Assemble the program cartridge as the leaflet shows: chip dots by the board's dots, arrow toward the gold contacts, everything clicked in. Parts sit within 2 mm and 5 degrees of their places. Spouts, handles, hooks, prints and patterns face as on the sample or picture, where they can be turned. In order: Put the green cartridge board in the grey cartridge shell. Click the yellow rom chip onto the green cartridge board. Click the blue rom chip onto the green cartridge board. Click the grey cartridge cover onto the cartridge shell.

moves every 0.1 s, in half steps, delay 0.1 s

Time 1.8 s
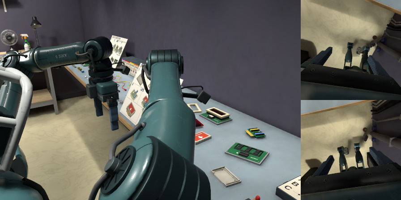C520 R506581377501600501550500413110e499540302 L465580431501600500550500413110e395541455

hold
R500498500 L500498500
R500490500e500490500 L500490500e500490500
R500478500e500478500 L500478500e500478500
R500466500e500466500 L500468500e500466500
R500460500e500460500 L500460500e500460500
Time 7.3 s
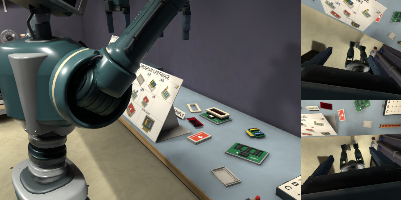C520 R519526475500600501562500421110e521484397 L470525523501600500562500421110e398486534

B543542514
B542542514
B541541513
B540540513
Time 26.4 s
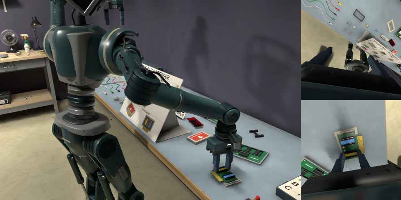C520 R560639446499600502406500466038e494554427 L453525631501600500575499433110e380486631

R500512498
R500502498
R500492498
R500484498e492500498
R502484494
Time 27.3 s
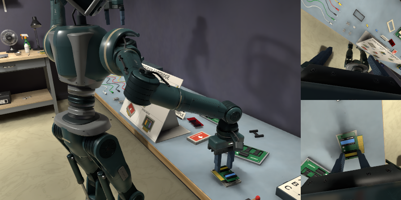C520 R560637444499600502406499466038e493553427 L454525630501600500575500433110e381486631

hold
R498504504
R498510508
R498512508
R498510504502500500500
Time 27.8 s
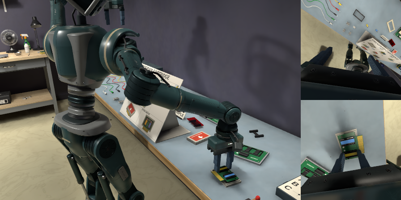C520 R560638445499600502406499466038e493553427 L454525630501600500575500433110e381486631

R498510500
R500512500
R502512500
R500510500
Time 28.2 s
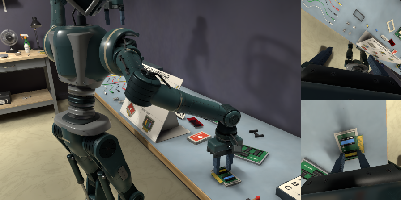C520 R560640445499600503406500466038e494554427 L454525630501600500575500433110e381486631

R500508500
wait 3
R500502500
R500500500500500500510
hold
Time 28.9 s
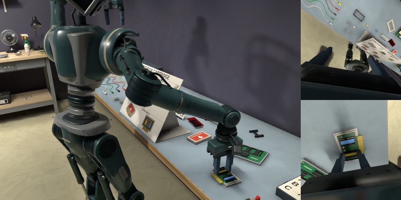C520 R560640445499600502406500466038e494554427 L454525631501600500575499433110e380486631

hold
hold
hold
hold
hold
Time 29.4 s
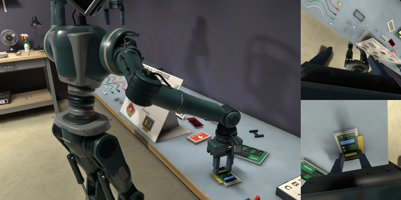C520 R560640445499600502406500466046e494554427 L454525630501600500575500433110e381486631

hold
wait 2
R502488504
R507474514e502496500
R512458538500508502500e510494502
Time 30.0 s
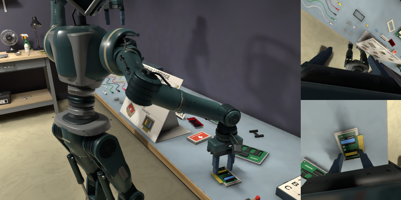C520 R561639445499600502406500466048e494554427 L454525630501600500575500433110e381486631

R519450565500518502506e522496505
R522452595498526500500e540494510
R521460615498528500500e553498516
R515468625498530500500e563498521
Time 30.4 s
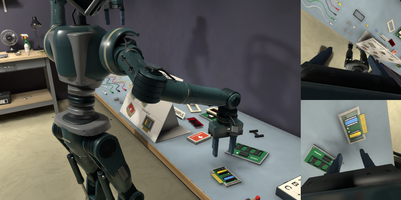C520 R564630461499600502402499479054e498553428 L454525630501600500575500433110e380486631

R511474628500532500500e573492529
R505482628498532500500e578492535
R501484628498530502500
R497486630500530500500
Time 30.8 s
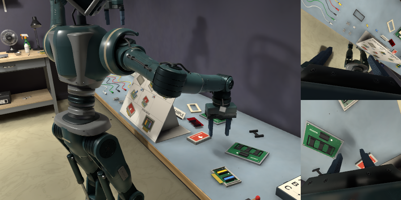C520 R566625488500600501400500501054e513551434 L454525630501600500575500433110e380486631

R495488628500532500500
R489490627500532500500
R487490629500532500500
R481494629498532500500
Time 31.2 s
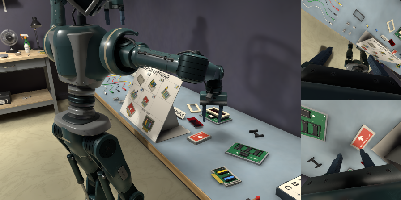C520 R565622515500600501402500522054e532546447 L454525630501600500575500433110e380486631

R479494627498532500500
R475496627500532500500
R473496625500532498500
R469496625500532498500
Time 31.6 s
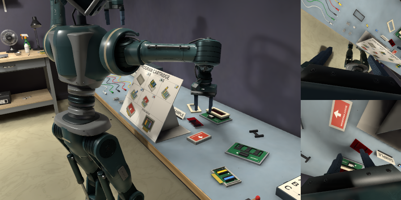C520 R560622542500600501410500543054e547540469 L454525630501600500575500433110e380486631

R465498624500532500500
R461498624500532500500
R457500622500532498500
R451500620500534498500e499498626
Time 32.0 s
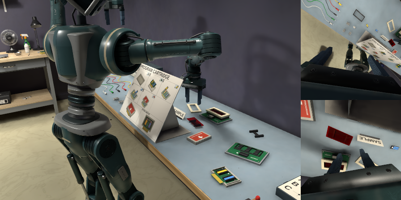C520 R552621568500600501422500563054e554538494 L454525630501600500575500433110e380486631

R447504618500534500500e489498623
R443504617500534500500
R437506615500534498500
R433508611500536498500
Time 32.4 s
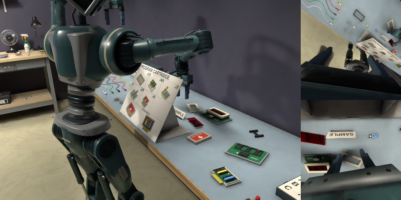C520 R540622593500600500440500580054e552538520 L454525630501600500575500433110e381486631

R426510607502536500500
R420514601502536500500
R416518596502536498500
R412528586500538498500
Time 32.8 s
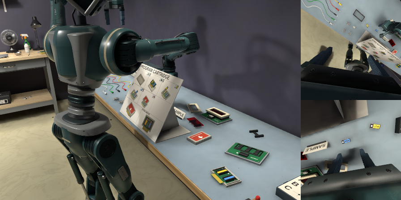C520 R523625615500600500462500593054e543542543 L454525630501600500575500433110e381486631

R411538574500538500500
R426546553502532500500
R445550532502524500500
R471544515502514500500
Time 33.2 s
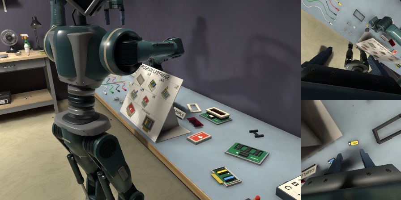C520 R506633628500600500486500599054e528549560 L454525631501600500575500433110e381486631

R488532507
R498516502
hold
hold
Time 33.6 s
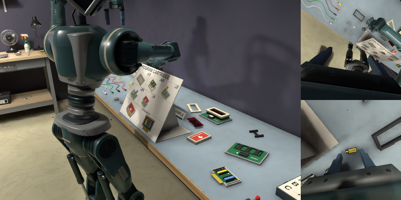C520 R503639629500600500490500600054e524554562 L454525630501600500575500433110e381486631

hold
R498506500
R492514502
R492520502
R496518502
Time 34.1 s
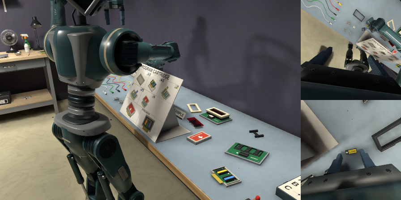C520 R503640630500600500490500600054e523555563 L454525630501600500575500433110e380486631

R498512500
hold
hold
R500500500500502500460
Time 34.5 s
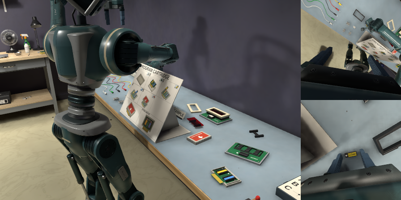C520 R502642630500600500490500600054e522557563 L454525630501600500575500433110e380486631

R500500500500502500460
R500500500500500500460
R500500500500500500461
hold
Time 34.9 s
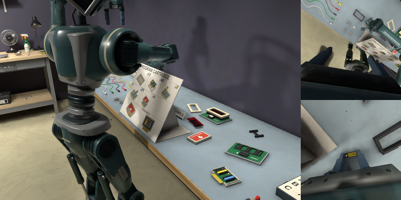C520 R502642630500600500491500600036e522557563 L454525630501600500575500433110e380486631

hold
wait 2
R502486500
R506470496500498500500
R523450481500494500500e533458483
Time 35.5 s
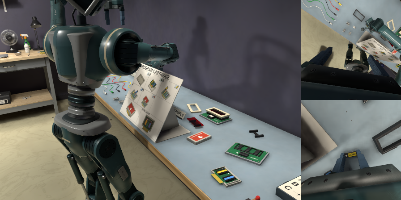C520 R502641630500600500491500600035e523556563 L454525631501600500575500433110e380486631

R542440462498490500500
R565440439498484500500
R577452419498478502500
R582464404500476502500
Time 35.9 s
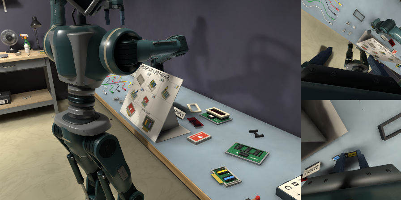C520 R513629621501600500482500598035e533547556 L454525631501600500575499433110e380486631

R580474399500474502500
R576480395498472500500
R571484391498470500500
R565490389498470500500e539480388
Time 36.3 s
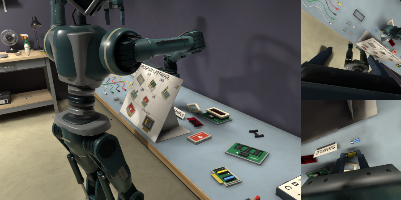C520 R529624600500600500463500593035e547540535 L454525630501600500575499433110e380486631

R561492387500470502500e529480387
R557494385500470502500e521488379
R555494382498470502500e511494377
R551496380498470500500
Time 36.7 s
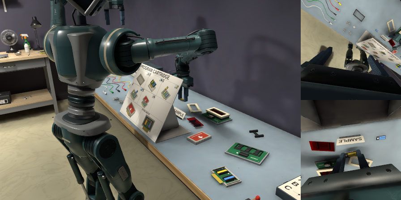C520 R542622576500600501444499583035e554537510 L454525631501600500575499433110e380486631

R549498380500468500500
R545498380500466500500
R541500378500466502500
R537502378500466500500
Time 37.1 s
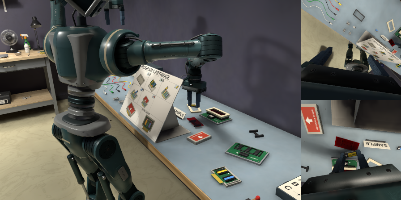C520 R553621551500600500426500567035e552538483 L454525630501600500575500433110e381487631

R533502379500466500500
R531502377500464500500
R529502375500464500500e428522397
R525504375500464500500e422518405
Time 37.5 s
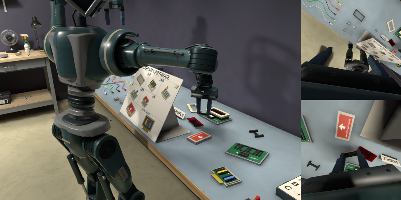C520 R560621525500600500412500547035e541543458 L454525630501600500575499433110e381487631

R523506375500464500500
R519510373500462500500
R515508373500462500500
R509510374500462500500e416512446
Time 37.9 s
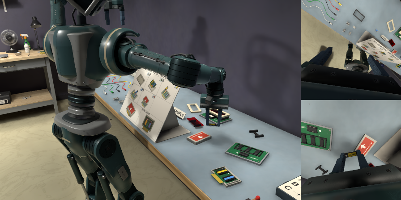C520 R565623498500600500403500523035e524547440 L454525630501600500575499433110e380486631

R505512374500462500500e416512454
R501516374502460498500e422506463
R497520374502458498500e429502471
R491526378500460500500e441500478
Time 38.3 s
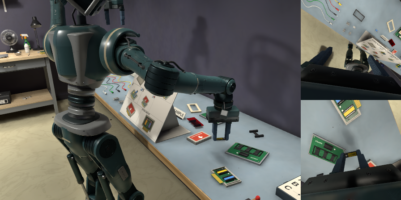C520 R565625471500600501400500496035e507549431 L454525630501600500575500433110e381486631

R485530387500462500500e449500484
R482536405500466498500e455502488
R481538429500472498500e472504493
R484534459498484500500e484504497
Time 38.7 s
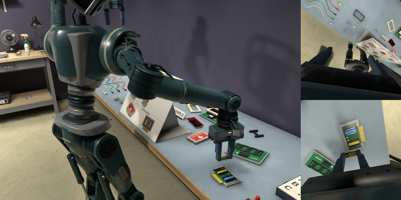C520 R562632449500600501404500471035e496549427 L454525630501600500575500433110e380486631

R489524480498494500500
R496514496500498500500
hold
R500500500
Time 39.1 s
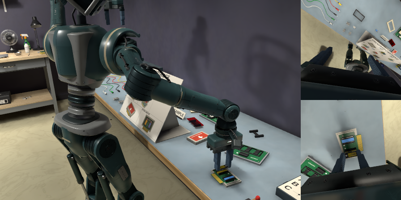C520 R560636445500600500406500466035e494550426 L454525630501600500575500433110e380486631

hold
R500500500
R500506502
R500514502500502498500
R500514500
R500514500
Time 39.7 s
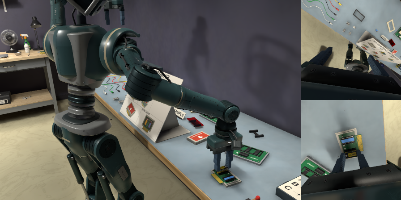C520 R560637445500600500406500466035e494550427 L454525630501600500575500433110e380486631

R500516500
R502520500
R502526500
R502532500
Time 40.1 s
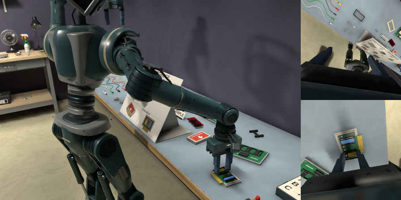C520 R560639445501600500406501467035e495551427 L453525631501600500575499433110e380486631

R500526500
R500520500
R500510500e496510500
R502502500
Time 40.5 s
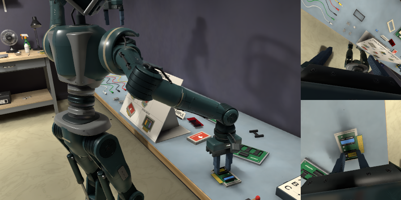C520 R560640445501600499406501467035e495550427 L453525631501600500575499433110e380486631

R502496500
R500494500
R500494500
hold
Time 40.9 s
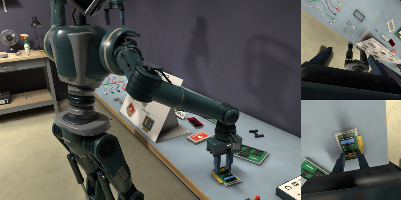C520 R560639445501600500406501467035e494551427 L454525630501600500575500433110e380486631

hold
hold
R500504500
R500506500500500500510
hold
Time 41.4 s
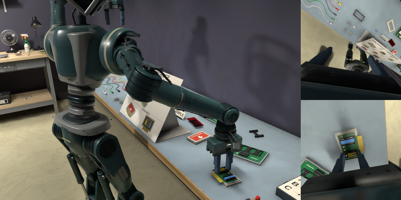C520 R560639445501600500406501467035e495551427 L454525630501600500575500433110e380486631

R500502500
hold
hold
hold
R502488504
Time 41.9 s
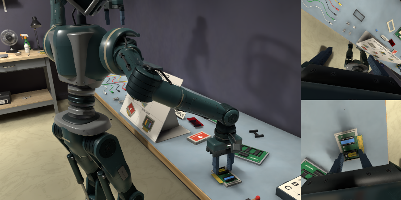C520 R560640445501600500406501467045e495551427 L454525630501600500575500433110e380486631

R508474512
R517458533500510500500e510494502
R522448557498522500509e522496505
R526448585498532500500e538496510
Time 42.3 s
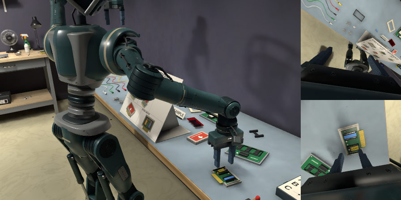C520 R563633450501600500404501471047e496550427 L454525630501600500575500433110e380486631

R525456607500536502500e553496516
R519466621500536502500e565500523
R513474624500536502500e571498529
R505480626500536500500e574498535
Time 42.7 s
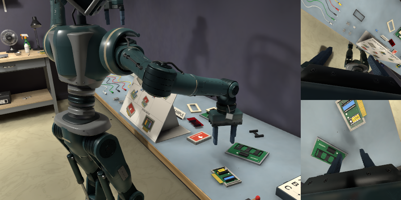C520 R567625472501600500400501496054e505549430 L454525630501600500575500433110e380486631

R499484626500534500500e576494541
R493486626500532500500e580492551
R489490625500532502500
R483492625500532500500
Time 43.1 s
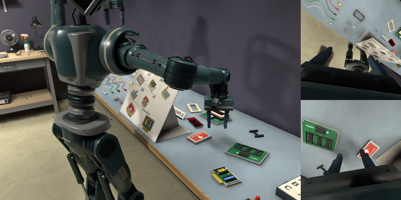C520 R567622499501600500402501519054e521548438 L454525630501600500575500433110e380486631

R479494625500530500500
R473494625500530500500
R471496623500530500500
R467498623500530500500
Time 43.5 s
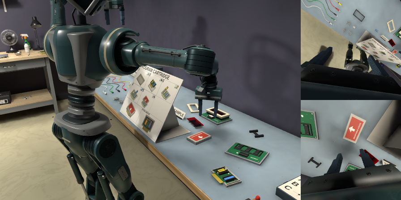C520 R562621525501600500408501540054e538543454 L454525630501600500575500433110e380486631

R465500622500528500500
R461500620500528500500e547482616
R457502620500528500500
R455502618500528498500
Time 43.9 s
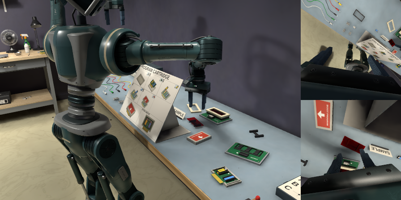C520 R554621551500600500418500557054e551539477 L454525630500600500575500433110e381486631

R449504618500526500500
R445508616500526500500
R443512615500526500500
R441516611502526498500
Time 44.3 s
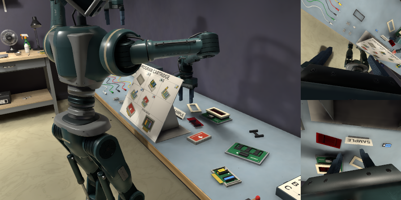C520 R542622576500600499430500572054e555539503 L454525630501600500575500433110e381487631

R439520609502526498500e477510617
R436530605502526498500
R438540595500524500500
R449550572500520500500
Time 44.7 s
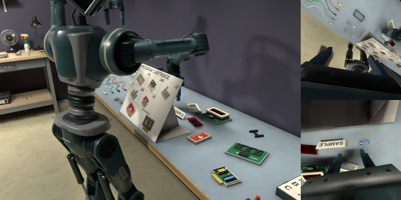C520 R529628598500600500445500584054e550542528 L454525630501600500575500433110e381486631

R464552548502514500500
R481544523502508500500
R494532508
R500516502
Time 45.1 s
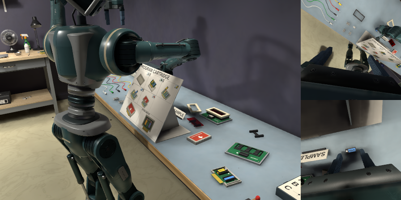C520 R522637607500600500453500588054e544549541 L454525630501600500575500433110e381486631

R502506500
hold
hold
hold
R498508498
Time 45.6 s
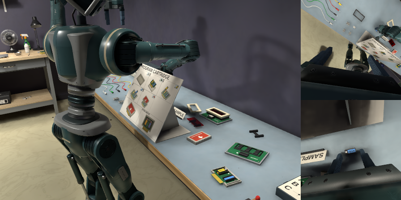C520 R522638607500600500453500588054e543551542 L454525630501600500575500433110e381486631

R496514498
R496520496
R498518498
R498512498
